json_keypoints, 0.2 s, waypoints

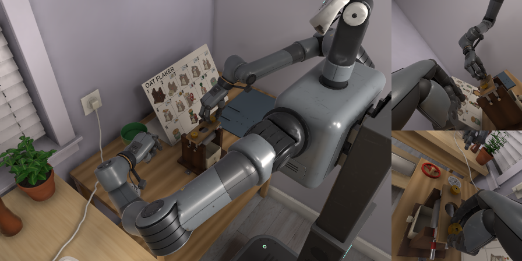R 462 -45 192, -1 -1 -100, 29 96 -1, 19, tips 17 30 123, 25 65 124, 6 65 124, -13 42 57. L 459 241 245, 16 -65 -74, -18 72 -67, 0, tips 23 -44 80, 24 -48 124, 6 -44 75, -13 -40 67. Base. Camera -179 725 1090, 50 -52 -69, -72 -69 0
{"right": {"points": [462.8, -44.1, 311.9, 456.5, -63.4, 192.1, 467.9, -26.4, 191.8], "thumb": [16.6, 29.7, 123.0], "index": [25.1, 64.7, 124.4], "middle": [5.6, 65.0, 124.1], "ring": [-13.5, 42.0, 56.8]}, "left": {"points": [439.7, 319.4, 334.1, 457.0, 248.4, 238.4, 460.7, 234.0, 251.8], "thumb": [23.3, -44.2, 80.3], "index": [23.5, -47.8, 124.0], "middle": [5.6, -43.9, 74.8], "ring": [-13.1, -40.3, 66.8]}, "base": [0.0, 0.0, 0.000]}

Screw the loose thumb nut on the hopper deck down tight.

{"right": {"points": [462.8, -43.3, 310.9, 454.2, -52.5, 191.0, 469.5, -35.1, 190.8], "thumb": [19.6, 49.7, 116.0], "index": [24.1, 53.8, 121.0], "middle": [5.6, 55.5, 120.6], "ring": [-13.4, 42.3, 56.2]}, "left": {"points": [440.0, 319.1, 333.9, 457.4, 248.2, 238.2, 461.0, 233.8, 251.6], "thumb": [23.3, -44.7, 80.0], "index": [23.6, -46.9, 123.8], "middle": [5.6, -43.3, 75.1], "ring": [-13.0, -39.8, 66.3]}}
